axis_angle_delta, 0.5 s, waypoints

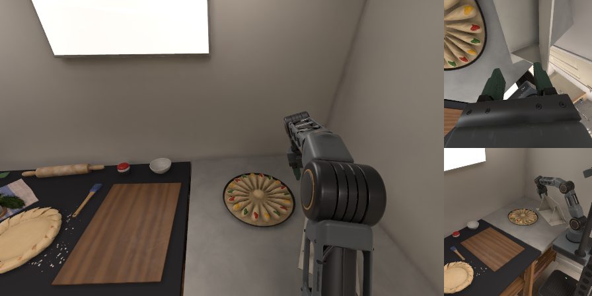R 529 -185 292, -20 -31 -93, -49 -79 37, 54. Base. Camera 29 158 739, 84 -8 -54, -9 -100 0

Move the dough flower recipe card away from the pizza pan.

position: -0.6 -7.8 3.5; rotation: -0.84 0.49 0.24 8.0
base: 0.0 0.0 0.0
